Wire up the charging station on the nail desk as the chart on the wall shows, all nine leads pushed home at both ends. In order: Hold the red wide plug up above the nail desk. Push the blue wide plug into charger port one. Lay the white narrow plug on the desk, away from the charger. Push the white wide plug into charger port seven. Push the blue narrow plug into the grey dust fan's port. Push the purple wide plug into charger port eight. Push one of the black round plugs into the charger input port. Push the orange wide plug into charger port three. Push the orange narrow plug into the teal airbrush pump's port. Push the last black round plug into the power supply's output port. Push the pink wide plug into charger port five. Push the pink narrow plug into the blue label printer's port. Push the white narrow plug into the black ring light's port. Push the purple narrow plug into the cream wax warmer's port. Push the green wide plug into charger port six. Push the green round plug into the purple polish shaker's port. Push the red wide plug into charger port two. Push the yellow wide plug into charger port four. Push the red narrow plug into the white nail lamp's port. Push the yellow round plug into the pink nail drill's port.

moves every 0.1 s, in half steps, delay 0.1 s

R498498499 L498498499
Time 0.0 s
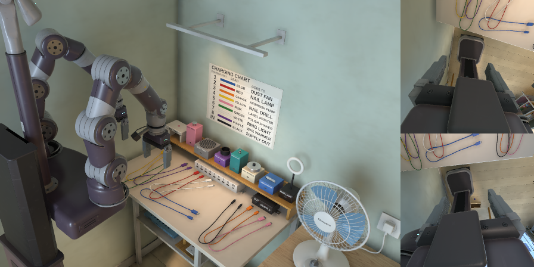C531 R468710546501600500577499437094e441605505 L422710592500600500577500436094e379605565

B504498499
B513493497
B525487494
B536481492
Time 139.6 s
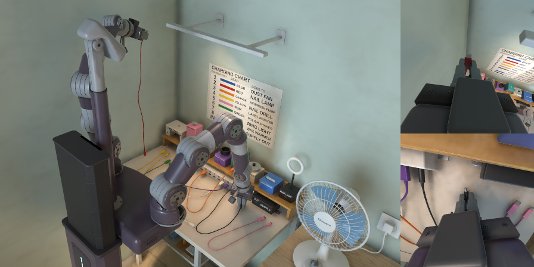C531 R560787578511596524591500459009e532669547 L447623657540542581587510452015e407637554

R489424486500502500500
R495422483500508500500
R508426482500512500500
R537448481499520501500
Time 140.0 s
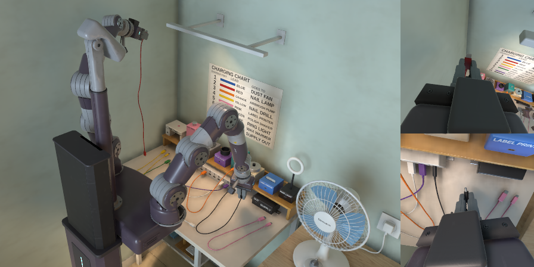C531 R559772575512596524590500457009e525656542 L446623657540542581587510452015e407637554

R568478479499528501500
R587512475500532500500
R588536474501530499500
R566552473500522497500
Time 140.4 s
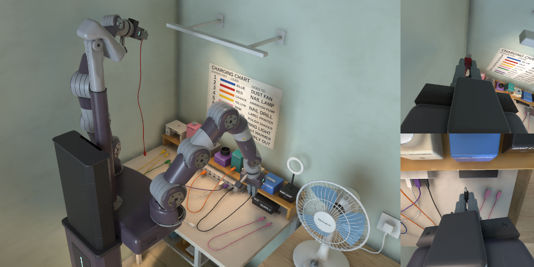C531 R571767570515597521581501441009e528655537 L446623657541542581587510451015e407637554

R539558474500516497500
R520546481500510497500
R512530486
R504514493500502500500
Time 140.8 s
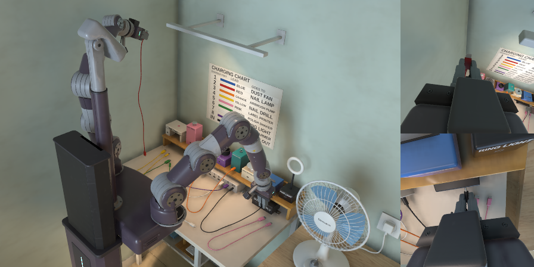C531 R582778565518597519573500431009e537665538 L447623657540542581587510451015e407637554

R500508494
R499508496
hold
hold
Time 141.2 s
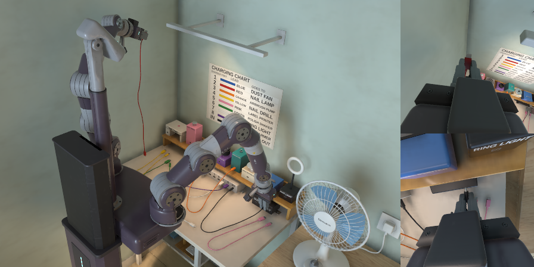C531 R582779565518596520572501431009e538666537 L446623657540542581587510452015e407637554

hold
hold
R476508495
R455510499496502501500
R446512519
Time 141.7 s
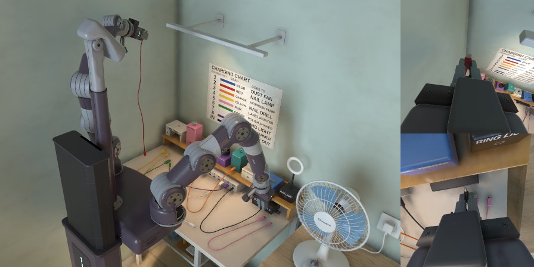C531 R579780565518596519572500430009e538665538 L447623657540542581587511452015e407637554

R447512537
R460518536
R478522526
R494516517
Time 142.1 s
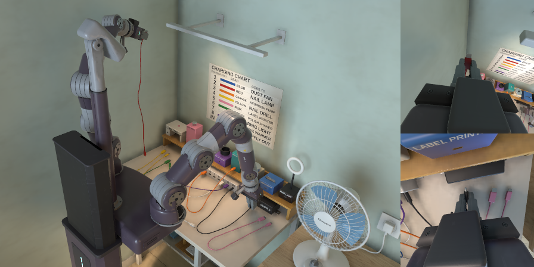C531 R570784571518597518571499430009e534666544 L446623657540542581587510451015e407637554

R500508508
R506500506
R506498506
R504498504
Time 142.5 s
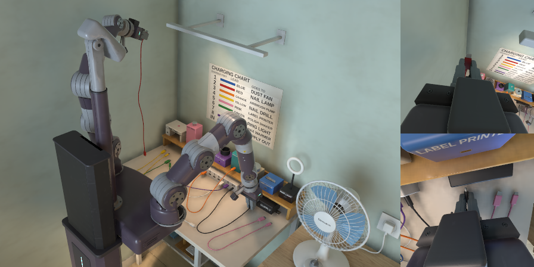C531 R570786573518597518572500430009e535668546 L447623657540542581587510451015e407637554

R504498504
R507498507
R507498507
R506498506
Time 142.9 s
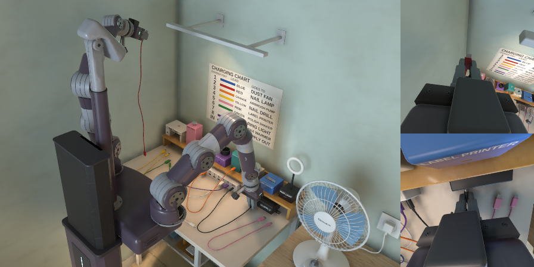C531 R572786575517597518572500430009e535669547 L446623657540542581587510451015e407637554

hold
hold
hold
R499498501
R494498497
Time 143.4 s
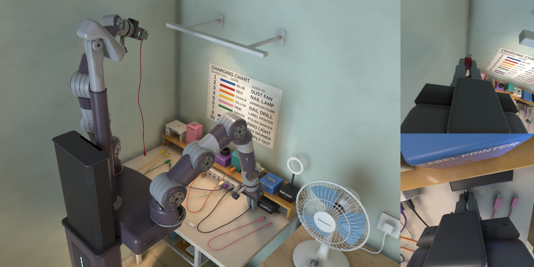C531 R572786575517597517572500430009e536669547 L446623656540542581587510451015e407637554

R493498496
R492498494
R496498496
R501498501
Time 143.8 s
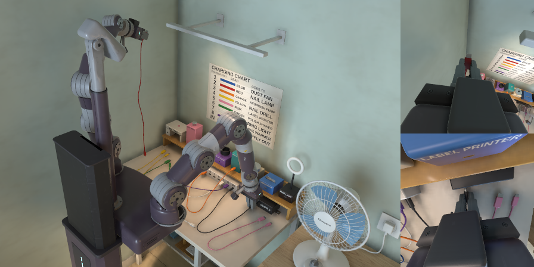C531 R571786574518597518572500430009e535669547 L447623657540542581587510452015e407637554

R506498506
R508498509
R506498506
R506498506
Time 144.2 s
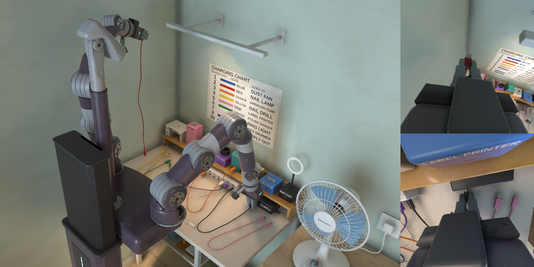C531 R571786575517597518572500430009e535669547 L446623657540542581587510451015e407637554

hold
hold
R501498499
R500498492
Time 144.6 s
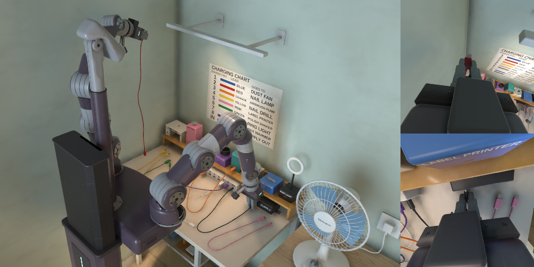C531 R571787575517597517572500430009e535669547 L446623656540542581587510451015e407637554

R497498491
R495498491
R497496497
R500498500
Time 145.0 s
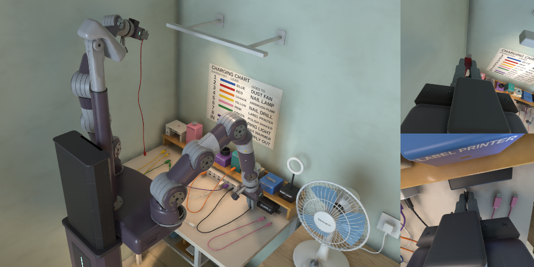C531 R571786574518597518572500430009e535669546 L447623657540542581587510452015e407637554

R504500507
R510498510
hold
hold
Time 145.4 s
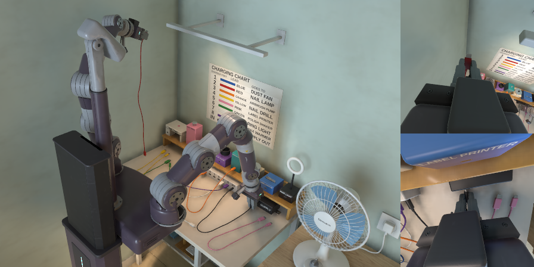C531 R572787574517597518572500430009e536669547 L446623657540542581587510451015e407637554

hold
hold
R500496500
R494494497
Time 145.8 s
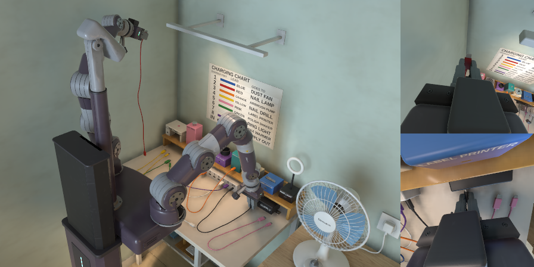C531 R572787574517597517572500430009e536669547 L446623656540542581587510451015e407637554

R493494496
R493496496
hold
R500500500
